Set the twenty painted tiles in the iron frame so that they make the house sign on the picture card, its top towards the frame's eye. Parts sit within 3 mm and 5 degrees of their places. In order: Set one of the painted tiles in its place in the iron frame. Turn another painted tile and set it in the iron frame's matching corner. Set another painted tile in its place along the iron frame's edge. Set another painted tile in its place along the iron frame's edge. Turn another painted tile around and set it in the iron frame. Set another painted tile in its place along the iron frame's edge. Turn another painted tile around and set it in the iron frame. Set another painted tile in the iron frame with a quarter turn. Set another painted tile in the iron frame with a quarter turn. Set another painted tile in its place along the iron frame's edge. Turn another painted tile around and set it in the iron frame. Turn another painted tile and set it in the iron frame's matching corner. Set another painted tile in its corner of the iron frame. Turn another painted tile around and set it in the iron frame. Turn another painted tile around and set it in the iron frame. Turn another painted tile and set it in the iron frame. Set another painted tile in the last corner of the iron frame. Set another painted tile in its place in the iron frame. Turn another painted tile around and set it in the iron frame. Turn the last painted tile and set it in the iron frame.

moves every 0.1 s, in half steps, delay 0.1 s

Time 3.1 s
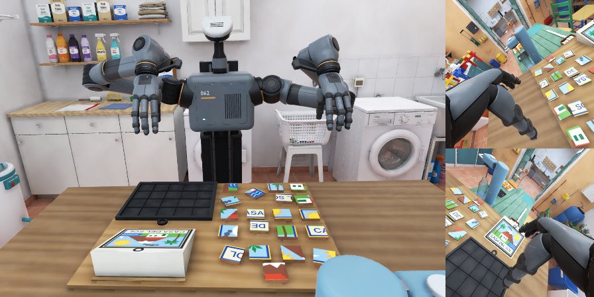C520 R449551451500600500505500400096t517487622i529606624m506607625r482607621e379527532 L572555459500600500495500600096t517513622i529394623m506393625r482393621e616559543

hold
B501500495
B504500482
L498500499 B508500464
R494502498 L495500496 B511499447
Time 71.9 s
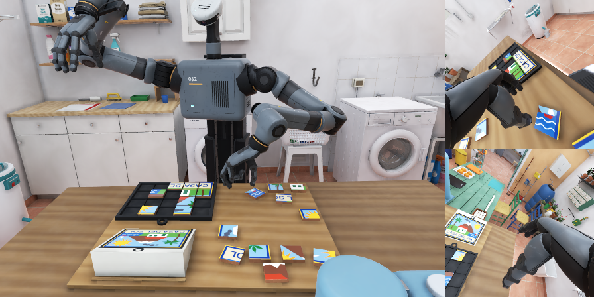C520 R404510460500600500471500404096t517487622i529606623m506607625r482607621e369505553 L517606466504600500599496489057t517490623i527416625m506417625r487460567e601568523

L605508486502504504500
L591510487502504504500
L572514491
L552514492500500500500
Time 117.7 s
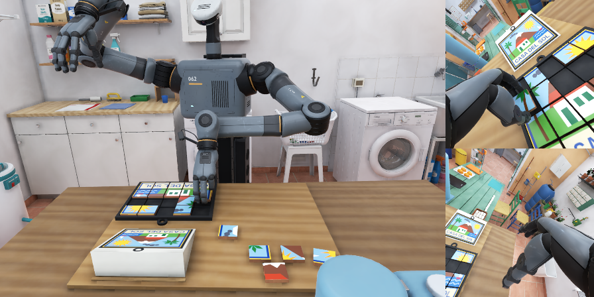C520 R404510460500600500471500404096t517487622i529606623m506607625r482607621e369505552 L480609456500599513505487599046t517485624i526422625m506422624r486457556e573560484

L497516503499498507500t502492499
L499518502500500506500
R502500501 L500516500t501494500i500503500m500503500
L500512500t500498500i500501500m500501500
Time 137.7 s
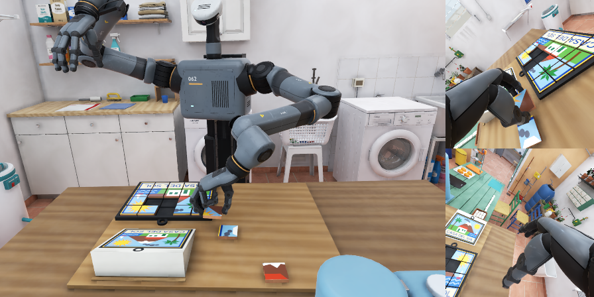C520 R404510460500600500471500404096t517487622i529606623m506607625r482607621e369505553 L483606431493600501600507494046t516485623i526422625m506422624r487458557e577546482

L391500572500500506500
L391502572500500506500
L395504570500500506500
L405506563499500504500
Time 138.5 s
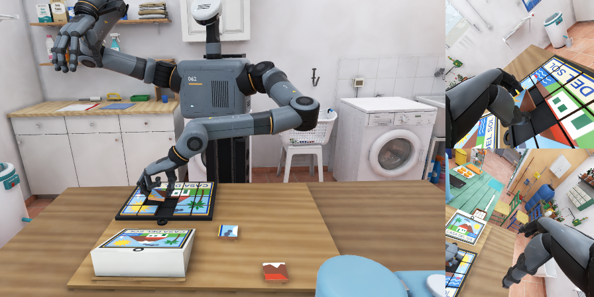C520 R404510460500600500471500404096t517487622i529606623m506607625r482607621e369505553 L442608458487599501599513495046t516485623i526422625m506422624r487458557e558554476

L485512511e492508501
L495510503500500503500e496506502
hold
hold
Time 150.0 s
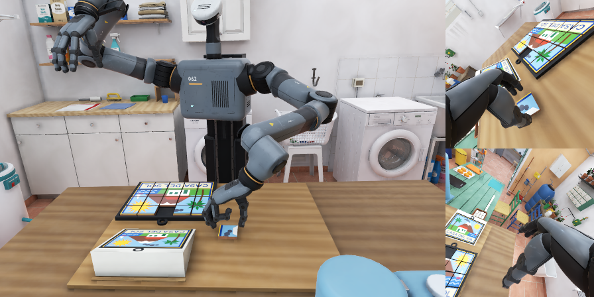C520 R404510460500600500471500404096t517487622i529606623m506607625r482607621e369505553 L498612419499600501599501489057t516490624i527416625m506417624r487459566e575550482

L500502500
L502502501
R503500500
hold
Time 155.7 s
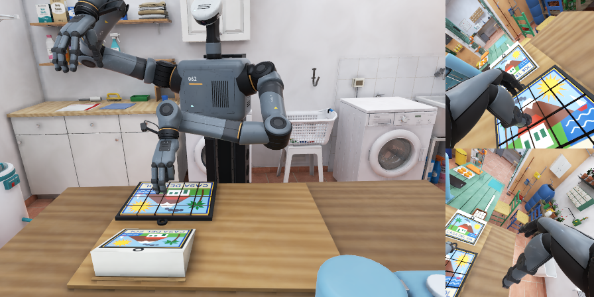C520 R404510460500600500471500404096t517487622i529606623m506607625r482607621e369505552 L449598461500600504504496600057t516490624i527416625m506417624r487460566e539570481

L478460619497500500500e455474487
L475460619e452406455
L478462619498500499500e439364449
L482466615498500499500e426366469
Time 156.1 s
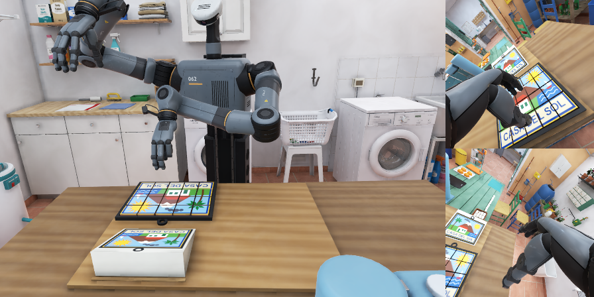C520 R404510460500600500471500404096t517487622i529606623m506607625r482607621e369505552 L445589487499600501504499600057t516490624i527417625m506417624r487460566e528554474

L484472606e426392491
L486480594500498500500e429414505
L489488573e437440514
L491496553e457462513
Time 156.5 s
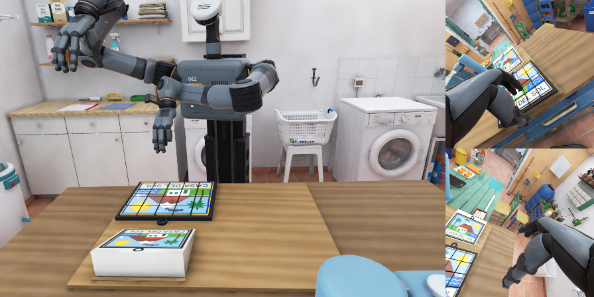C520 R404510460500600500471500404096t517487622i529606623m506607625r482607621e369506552 L442585507499600500504500600057t516490624i527417625m506417624r487460566e513535474

L495504533e472480510
L498510517e483484507
L499510507e492486503
L499506502e494482500
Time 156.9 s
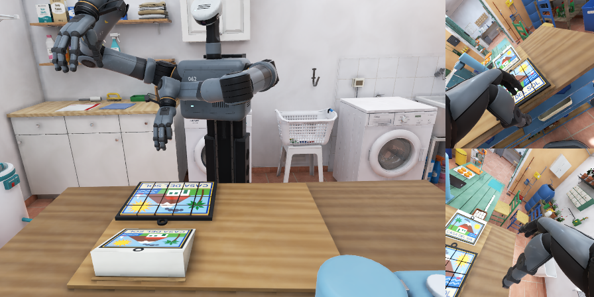C520 R404510460500600500471500404096t517487622i529606623m506607625r482607621e369505553 L441587512500600500504500600057t516490624i527417625m506417624r487460566e508531476

hold
hold
hold
R500500500
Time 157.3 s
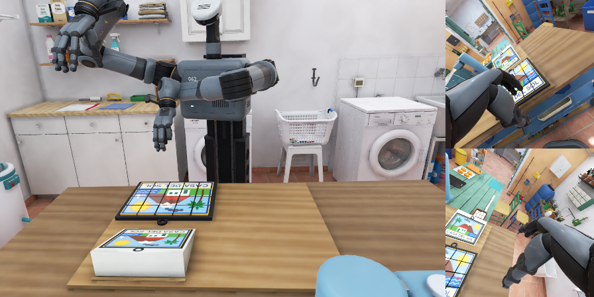C520 R404510460500600500471500404096t517487622i529606623m506607625r482607621e369505552 L441587512500600500504500600057t516490624i527417625m506417624r487460566e508530476

hold
hold
hold
hold
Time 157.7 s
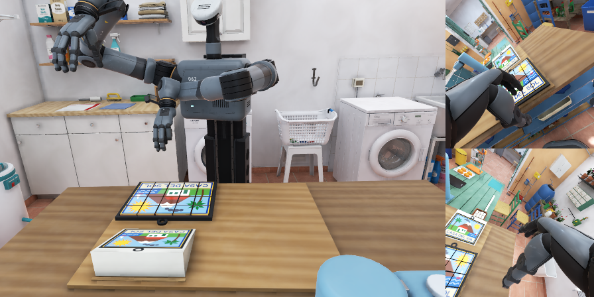C520 R404510460500600500471500404096t517487622i529606623m506607625r482607621e369506553 L441587512500600500504500600057t516490624i527417625m506417624r487460566e508530476

hold
hold
hold
hold
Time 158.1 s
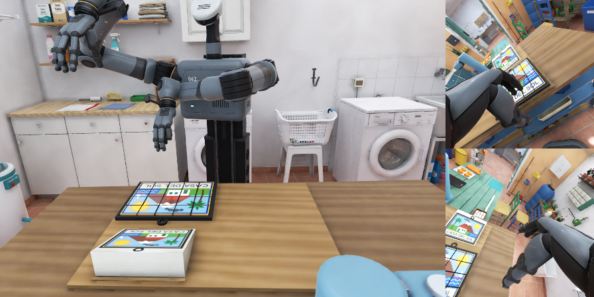C520 R404510460500600500471500404096t517487622i529606623m506607625r482607621e369506553 L441587512500600500504500600057t516490624i527417625m506417624r487460566e508530476

done
